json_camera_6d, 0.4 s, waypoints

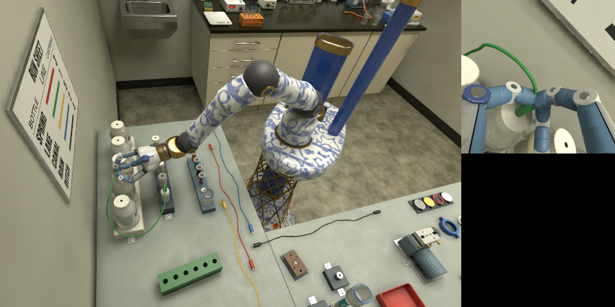R -370 59 830, -91 38 -15, -41 -81 43, 0, tips 0 -10 131, 0 0 130, -3 8 131. Base. Camera 1706, 13 -66 -74
{"arm": {"position": [-0.370, 0.059, 0.830], "rotation": [-0.040, -0.452, -0.891, -0.409, -0.807, 0.427], "gripper": 0.000, "thumb": [0.000, -0.010, 0.131], "index": [0.000, 0.000, 0.130], "middle": [-0.003, 0.008, 0.131]}, "base": [0.000, 0.000, 0.000]}

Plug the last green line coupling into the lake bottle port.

{"arm": {"position": [-0.369, 0.057, 0.830], "rotation": [-0.041, -0.451, -0.892, -0.408, -0.807, 0.427], "gripper": 0.000, "thumb": [0.000, -0.004, 0.125], "index": [-0.006, -0.003, 0.120], "middle": [0.003, -0.001, 0.120]}, "base": [0.000, 0.000, 0.000]}
